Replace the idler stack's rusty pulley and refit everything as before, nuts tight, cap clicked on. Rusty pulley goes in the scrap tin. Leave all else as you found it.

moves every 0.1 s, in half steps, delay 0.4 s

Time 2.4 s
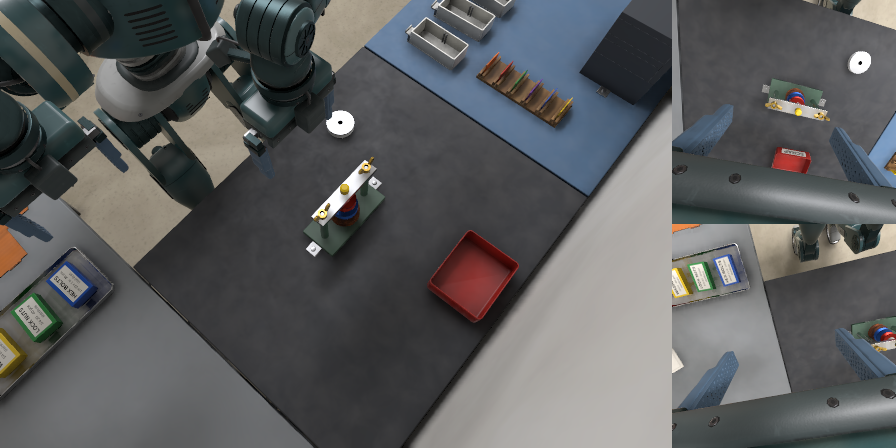C569 R420633307500600499565500576110e346589307 L485645334500600501565499576110e516594402

hold
hold
hold
R499500497500504500500
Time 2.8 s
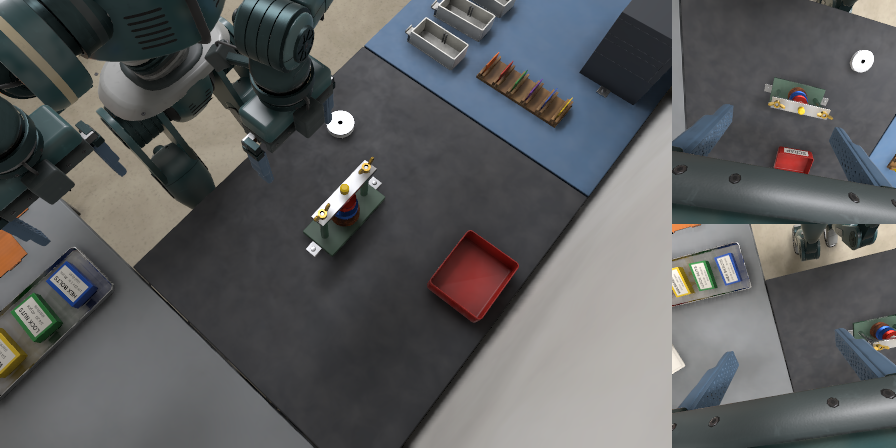C569 R420633307500600499565500576110e346589307 L485644334500600501565500576110e516594401

R496502494499512497500
R496504489500520496500
R495504487500526496500
R493506483498532495500e483510507
R492508480499538493500
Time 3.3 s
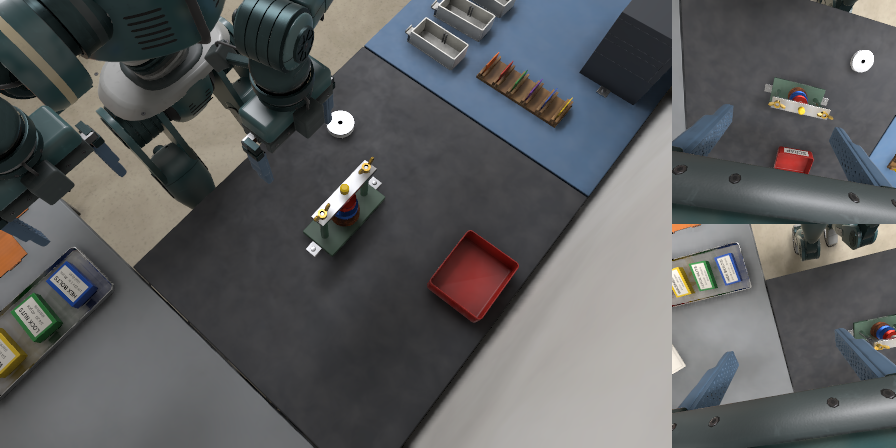C569 R420633306501600499567500575110e345590307 L485644334500600501565500576110e516594401

R493510479500544491500
R492512476500548491500e481526502
R492514476503554490500e479528503
R493516474503558488500e481532502
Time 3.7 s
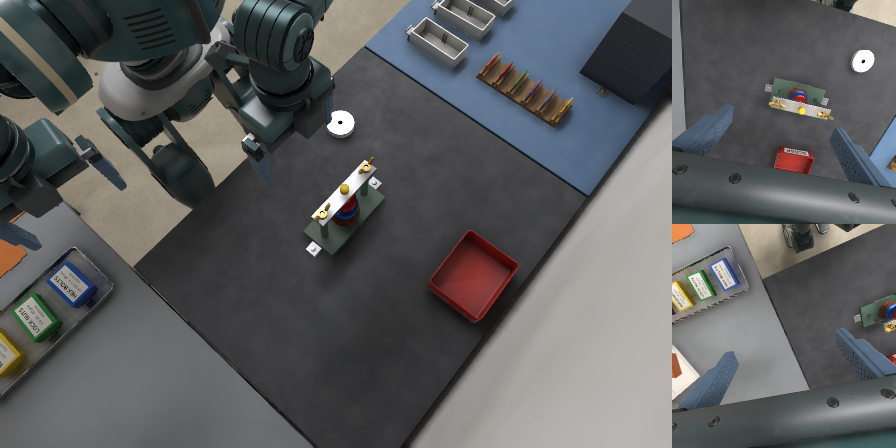C569 R419634303504600498581498559110e342593308 L485644334500600501565500576110e516593401

R495520473504562487500e482538500
R499522475506564487500e484540497
R503522475509566486500e487542494
R505526476511568487500e493542492
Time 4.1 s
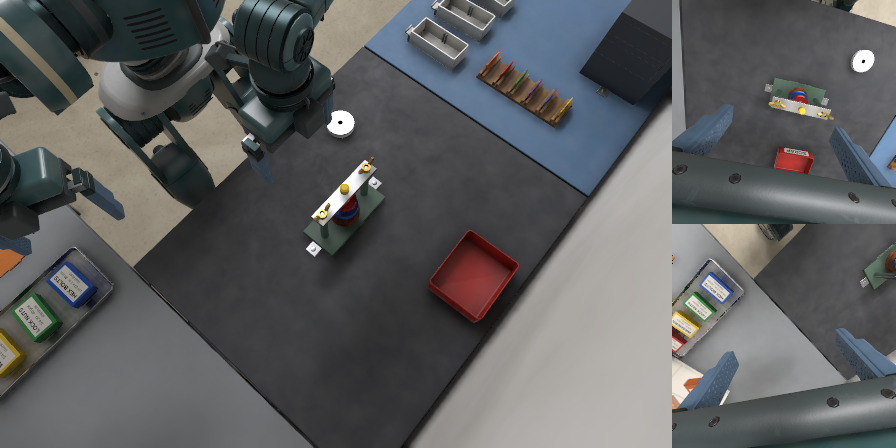C569 R417637298511599496596490524110e337600308 L485644334500600500565500576110e516593401

R511526478511568486500e495544491
R517526479511568486500e500546487
R522526482513566486500e506544483
R528526485515566487500e512540479
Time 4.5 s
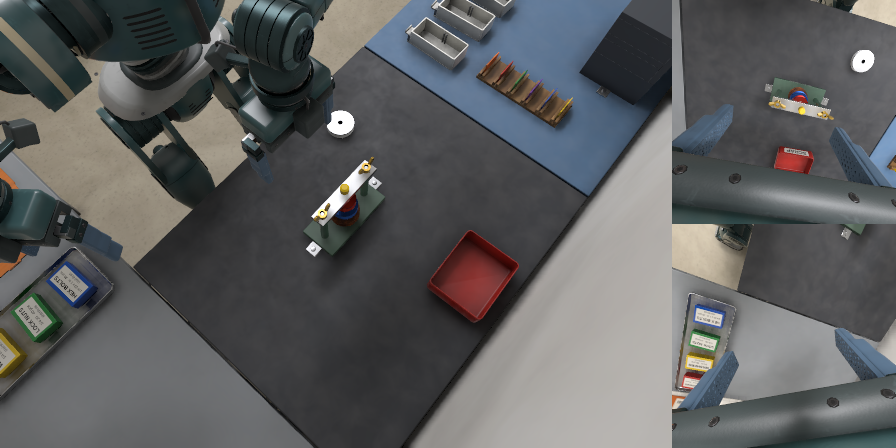C569 R417642292520598494593479470110e335609307 L485644334500600501565500576110e516594401

R532524489515566487500e518536477
R536522491513562486500e519532476
R539520492513560486500e522528477
R543516494513558486500
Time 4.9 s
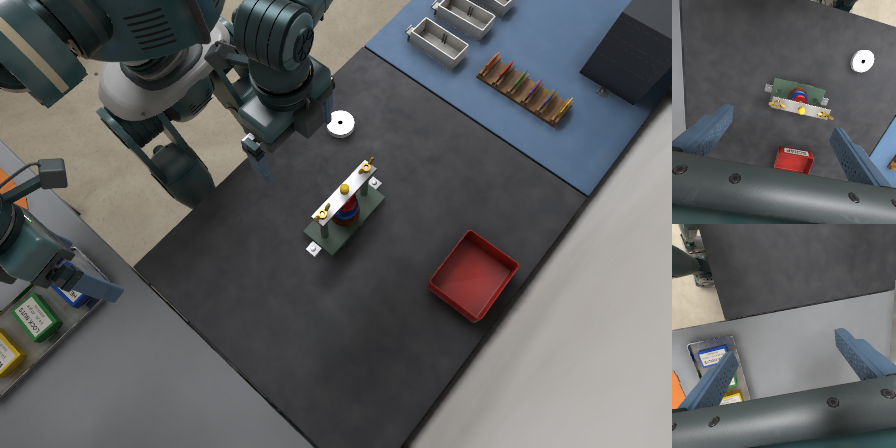C569 R421647288527596493569476432110e336618303 L485644334500600501565500576110e516593401

R542514496512556488500
R542512496512554488500e534514476
R543508499511552487500e530502479 Le501496503
R540504500510548489500e529494481 Le499498502
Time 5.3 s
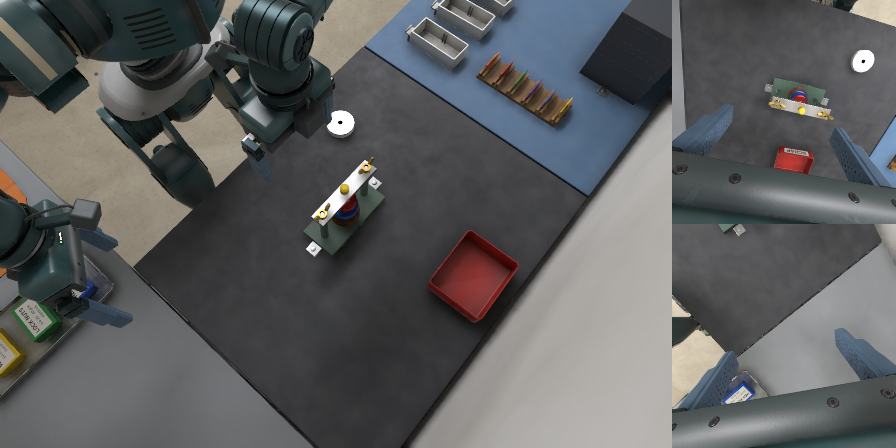C569 R429652286532594489529479406110e341625299 L485644334500600501565500576110e516594401

R542500500508548488500e534494481
R538500499505546489500e531490482 Le499498502
R532500498505540489500e526488488
R528496498503536488500e523490489
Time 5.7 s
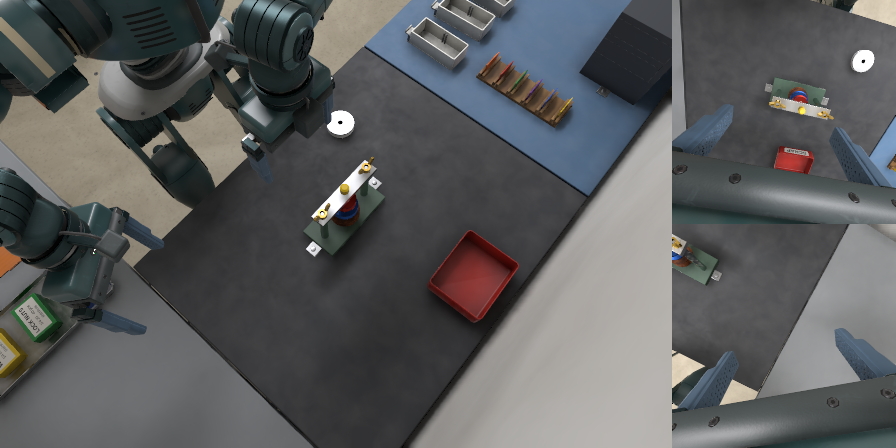C569 R438654286535592484491487401110e348626294 L485644334500600501565500576110e516593401

R525496499503532490500e525488490
R523496498502528492500e522484491
R519496498502524492500e516482494
R514496498502520492500
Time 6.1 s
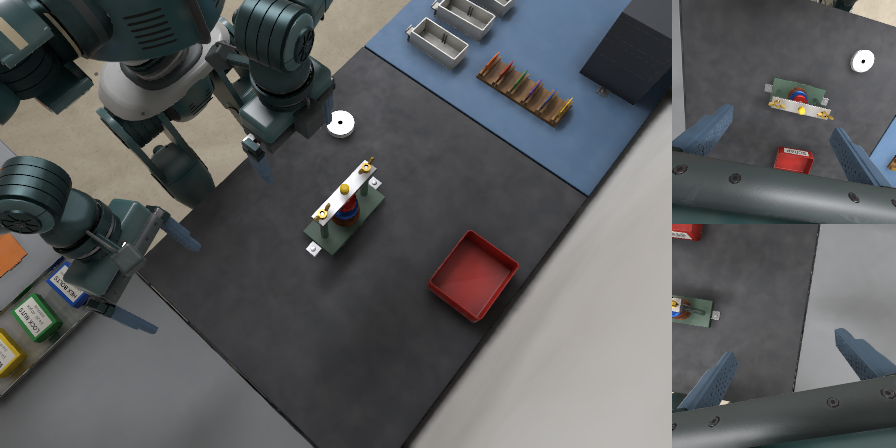C569 R446654285537590477459493409110e354624291 L485644334500600501565500576110e515593401

R512496499501516494500
R510498498500514496500
R505498498499510497500e505490498
hold
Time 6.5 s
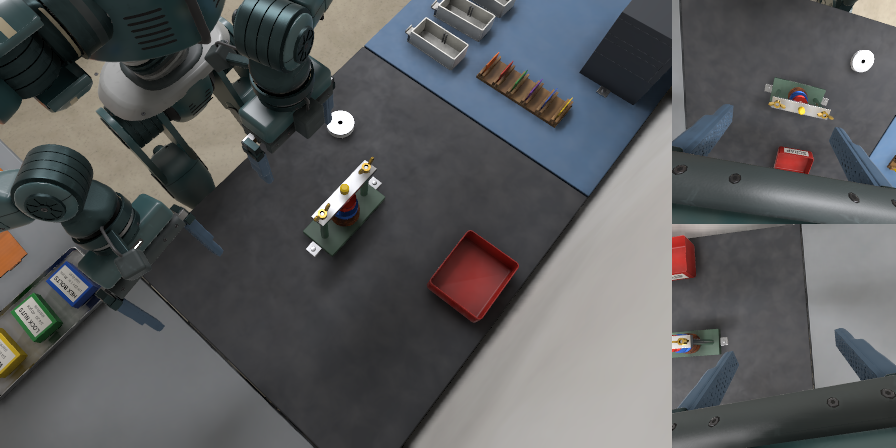C569 R450653285537588470441498419110e358621289 L485644334500600501565500576110e515593401

hold
hold
R502500501501500498500
hold
